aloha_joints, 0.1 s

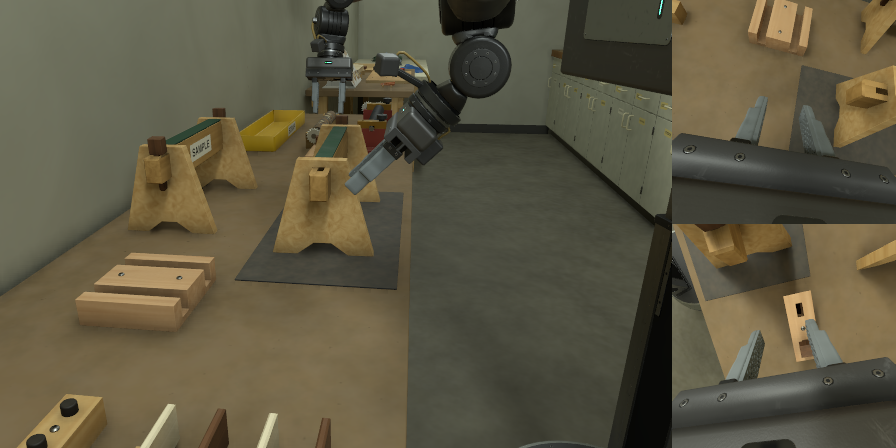R joints 105 62 -124 70 -66 30 23, 518 -555 181, 7 30 -95, 97 -23 0, 51. L joints 98 15 -117 124 -67 -52 3, 538 95 189, 69 -17 -71, -23 -97 0, 40. Torso joints 855. Camera 642 810 395, -10 -93 -35, -99 10 0
[1.708, 0.265, -2.041, 2.160, -1.166, -0.905, 0.047, 0.36, 1.834, 1.089, -2.163, 1.218, -1.147, 0.525, 0.405, 0.46, 0.855]

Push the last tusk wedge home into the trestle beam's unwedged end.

[1.706, 0.266, -2.041, 2.157, -1.163, -0.905, 0.042, 0.36, 1.738, 1.014, -2.242, 0.886, -1.113, 0.777, 0.204, 0.46, 0.855]
